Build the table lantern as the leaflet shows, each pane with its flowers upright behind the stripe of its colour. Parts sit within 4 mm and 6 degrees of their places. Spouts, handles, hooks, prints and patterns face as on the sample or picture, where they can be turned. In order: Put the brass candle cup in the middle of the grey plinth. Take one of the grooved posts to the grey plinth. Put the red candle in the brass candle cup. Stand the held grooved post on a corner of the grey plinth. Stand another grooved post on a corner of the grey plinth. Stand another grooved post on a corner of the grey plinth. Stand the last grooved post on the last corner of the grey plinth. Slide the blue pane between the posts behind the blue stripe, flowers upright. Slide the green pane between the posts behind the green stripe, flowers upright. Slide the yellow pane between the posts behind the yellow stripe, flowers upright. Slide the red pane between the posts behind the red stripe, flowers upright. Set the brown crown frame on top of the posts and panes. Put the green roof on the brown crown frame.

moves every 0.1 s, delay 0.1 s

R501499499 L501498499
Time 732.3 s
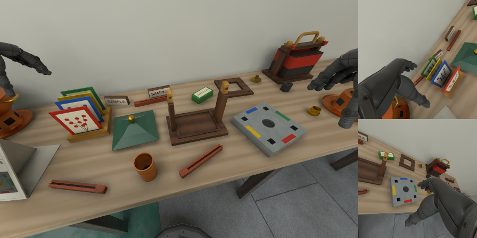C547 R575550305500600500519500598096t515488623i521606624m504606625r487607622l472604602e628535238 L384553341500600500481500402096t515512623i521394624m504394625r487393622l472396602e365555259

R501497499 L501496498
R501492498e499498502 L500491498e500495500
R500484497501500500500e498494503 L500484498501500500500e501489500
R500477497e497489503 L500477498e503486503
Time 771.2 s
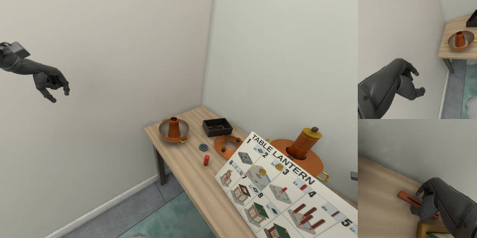C537 R675657300490599497593511536020t515523624i516570625m507544574r490540566l479539559e636563230 L389560363500600500480500402024t515480625i515427625m506457574r490460566l478461560e369540269

R500512501
hold
hold
hold
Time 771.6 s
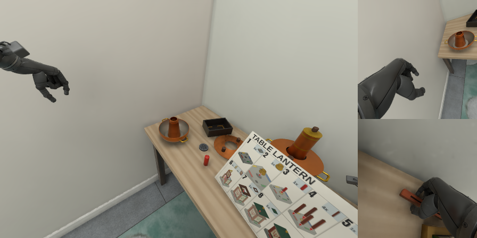C537 R675663300490599496593511536020t515523624i516570625m507544574r490540566l479539559e635565232 L389560362500600500480500402024t515480625i515427625m506457574r490460566l478461560e369540268

Rt500502500i499499500
Rt500504500i499497500
hold
Rt500504500i500496500
Rt500503500i500496500
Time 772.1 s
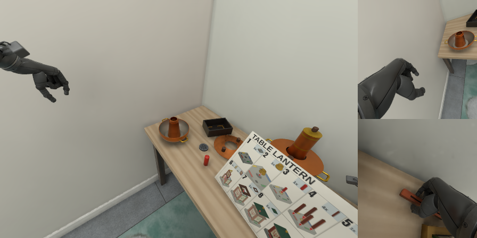C537 R675663300490599496593511536015t515526624i515568625m507544574r490540566l479539559e635565232 L389560363500600500480500402024t515480625i515427625m506457574r490460566l478461560e369540268

Rt500503500
Rt499503500i500496500
Rt500503500i501496500
Rt500503500
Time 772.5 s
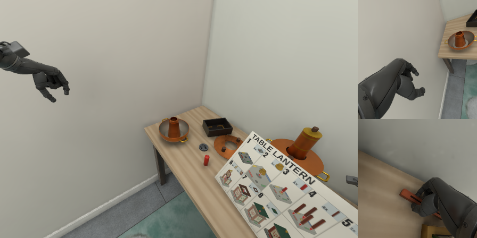C537 R675663300490599496593511536009t515530624i515564625m507544574r490540566l479539559e635565232 L389560363500600500480500402024t515480625i515427625m506457574r490460566l478461560e369540268

Rt500499500i499500500
Rt500504499i500496499m500500499
Rt501508498i501492498m500500497r500500497l500500498
R500499501t501511497i502490497
R501498504m500500497r500500497l501500497
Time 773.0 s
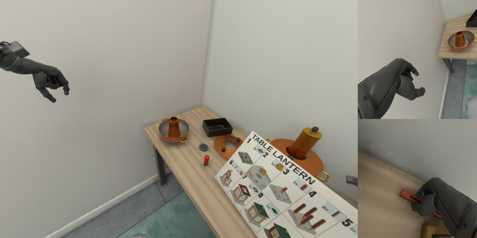C537 R675663300490599496593511536007t515531624i515562625m507544572r490540564l479539558e635565232 L389560363500600500480500402024t515480625i515427625m506457574r490460566l478461560e369540268

R503497510t501510497i502490497m500500497r500500497
R506497516i501490497m500500497r500500497l501500498
R508499520m500500497r500500497l500500498
R506500515m500500497r500500497l500500498
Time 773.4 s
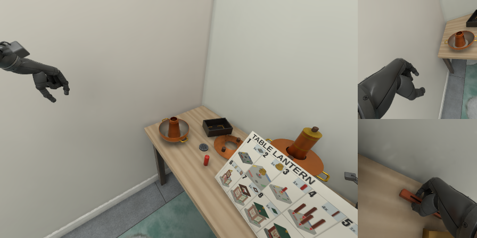C537 R677662304490599496593511536006t515532624i516562625m507544569r490540561l480539555e635566235 L389560363500600500480500402024t515480625i515427625m506457574r490460566l478461560e369540268

R503501507
Rm500500497r500501497l500501498
R500500500500500499500
Rm500500497l500501498
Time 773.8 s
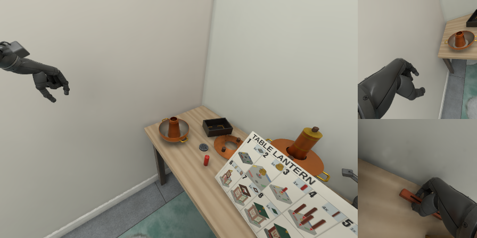C537 R678663306490599496593511536006t515532624i515562625m507544566r491541558l479540553e634567239 L389560362500600500480500402024t515480625i515427625m506457574r490460566l478461560e369540268

hold
Rm500501498r499501499l500501499
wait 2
Rt501505499i501495499
Rt499500500i500499500m500499501r501499500
Rt500499500i500501500
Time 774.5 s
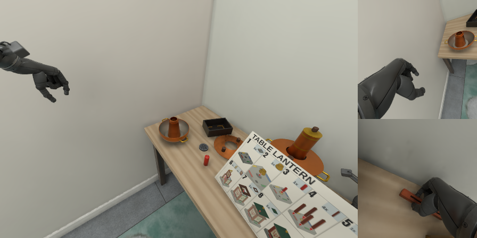C537 R678663307491599496593510536007t515532624i515562625m507545563r490542556l478541551e634567240 L389560363500600500480500402024t515480625i515427625m506457574r490460566l478461560e369540268

Rt500498500i500501500
Rt500498500i500502500
Rt500497500i500503500
Rt500495500i500506500m500500502r499500503l500500502
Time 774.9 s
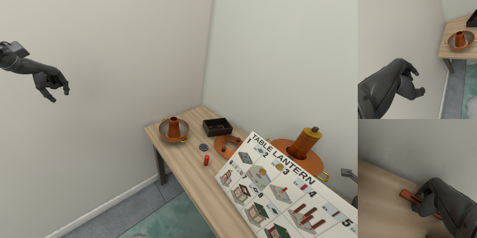C537 R678663307491599496593510536010t515529624i515564625m507544564r491541556l478541551e634567240 L389560363500600500480500402024t515480625i515427625m506457574r490460566l478461560e369540268

Rt500495500i500506500m500499507r499499504l500499503
Rm499500506r499499507l500498506
Rm499500506
R500495499m500500505l500500503
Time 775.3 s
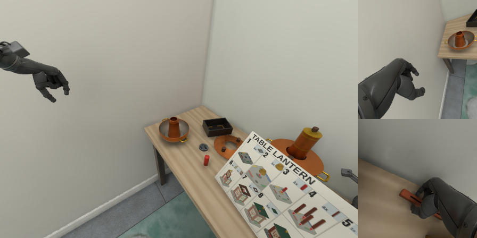C537 R678663307491599496593510536018t515524624i515570625m506543570r490540562l478539556e634567240 L389560363500600500480500402024t515480625i515427625m506457574r490460566l478461560e369540268

R500486499m500500502r500500502l501500502
R501480497498500500500m500500502r500500502
R503479493495500499500
R505484486491500497500r500501501l500500501
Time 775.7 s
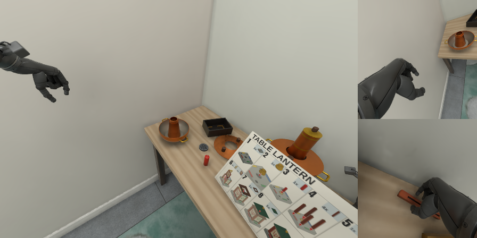C537 R678658306491599495593510535019t515523624i515571625m506543573r490540565l479539558e634566237 L389560363500600500480500402024t515480625i515427625m506457574r490460566l478461560e369540268

R509490479486500495500m500500501l500500501
R511495473482500494500
R513497470480500493500
R513498469480500493500
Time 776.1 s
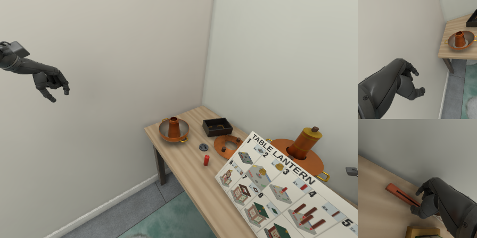C537 R682654297497597476594511533019t515523624i515571625m506543574r490540566l479539559e635564236 L389560363500600500480500402024t515480625i515427625m506457574r490460566l478461560e369540268

R513498470481500493500
R511498474483500494500
R508498481488500496500
R504499489492500498500
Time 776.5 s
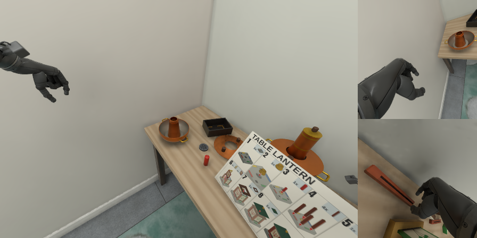C537 R687653285505589454595510531019t515523624i515571625m506543574r490540566l479539559e634564238 L389560363500600500480500402024t515480625i515427625m506457574r490460566l478461560e369540268

hold
R500499499
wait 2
R500504499
R500510497
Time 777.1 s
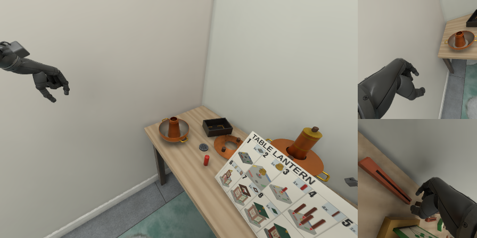C537 R687653283506587450595511530019t515523624i515571625m506543574r490540566l479539559e634565239 L389560363500600500480500402024t515480625i515427625m506457574r490460566l478461560e369540268

R500519495
R500523494501500499500
R500520495
R500513496
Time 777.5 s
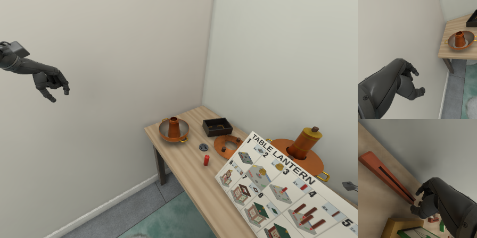C537 R687658282506587450595511530019t515523624i515571625m506543574r490540566l479539559e634567240 L389560363500600500480500402024t515480625i515427625m506457574r490460566l478461560e369540268

hold
hold
R500499500
hold
hold
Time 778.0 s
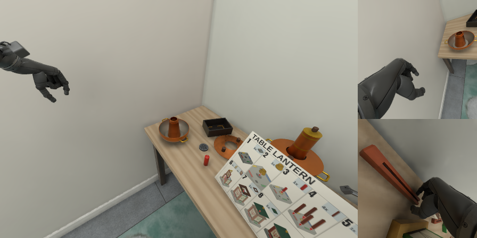C537 R688663281507587451595510530019t515523624i515571625m506543574r490540566l479539559e633569241 L389560363500600500480500402024t515480625i515427625m506457574r490460566l478461560e369540268

Rt500504501i499495500
hold
Rt500504500i500495500
Rt500506500i500494500
Ri501494500
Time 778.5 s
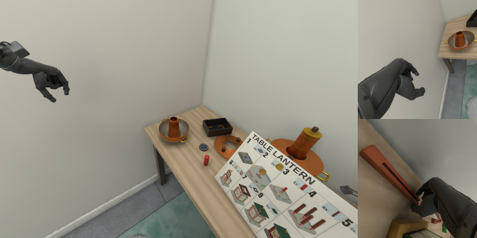C537 R688663281507587451595510530012t515527625i515566626m506543574r490540566l479539559e633569241 L389560363500600500480500402024t515480625i515427625m506457574r490460566l478461560e369540268

Rt500505500i500494500
Rt500501499i500498499
Rt500503499i500496499m500500499r500500499l500500499
R500497499m500500498r500500498l500500498
R500493500t501505499m500500497
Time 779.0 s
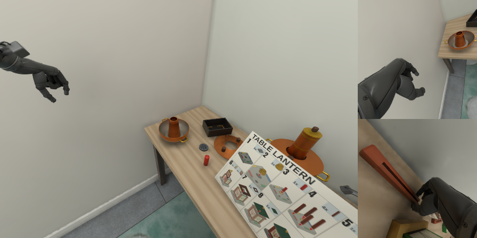C537 R688663281507587451595510530008t515530625i515562626m506543574r490540566l479539559e633569241 L389560363500600500480500402024t515480625i515427625m506457574r490460566l478461560e369540268

R500483500r500500498l501500498
R500473500
R500465501501501500500
R499462502502501501500
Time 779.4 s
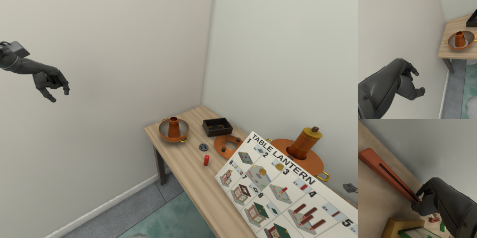C537 R687658281507587451595510530007t515530624i515562626m506543571r490540563l479539557e634566238 L389560362500600500480500402024t515480625i515427625m506457574r490460566l478461560e369540268

R499462506505500501500
R499462509507500501500
R498463512510500500500
R498463514511501500500
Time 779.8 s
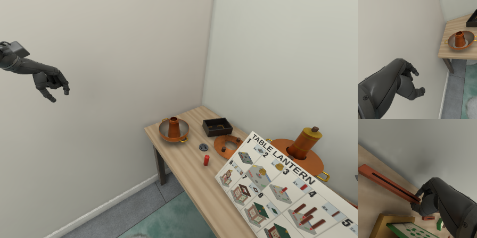C537 R687645282506589455595509530007t515531624i515562626m506543571r490540563l479539557e636562230 L389560363500600500480500402024t515480625i515427625m506457574r490460566l478461560e369540268

R498463514511501501500
R498463515511501501500
R497463514512500501500
R498463514512501500500
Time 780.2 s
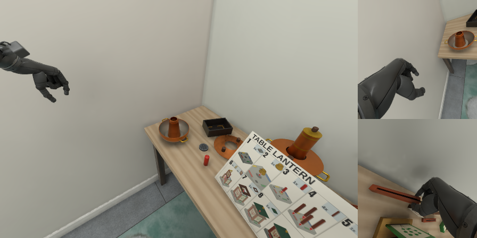C537 R687631288505594467595506530007t516531624i515562626m506543571r490540563l479539557e636559224 L389560363500600500480500402024t515480625i515427625m506457574r490460566l478461560e369540268

R498466513511501501500
R498471512509501501500
R498479509506500500500t499504499i501496499m500500499r500501499
R499488505503500500500
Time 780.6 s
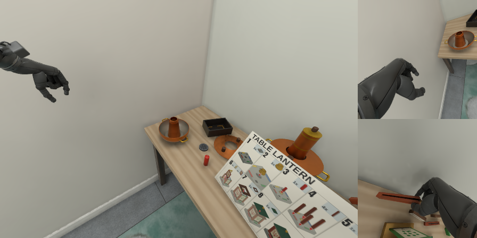C537 R686617294504599484595501530007t515531624i515562626m506543571r490540563l479539557e636558220 L389560363500600500480500402024t515480625i515427625m506457574r490460566l478461560e369540268

hold
R500499500
R500499500501500500500
hold
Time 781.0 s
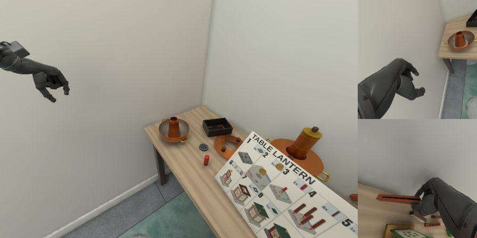C537 R685614296504599486595501530007t514531624i516562626m506543571r490541562l479539557e636558219 L389560363500600500480500402024t515480625i515427625m506457574r490460566l478461560e369540268

hold
R497496501500498500500 L507500500500501500500
R495493501500496500500t501503500i500496499 L517500500500503500500e501501504
R491486501501493501500r500500501 L534499500500505500500e503501510
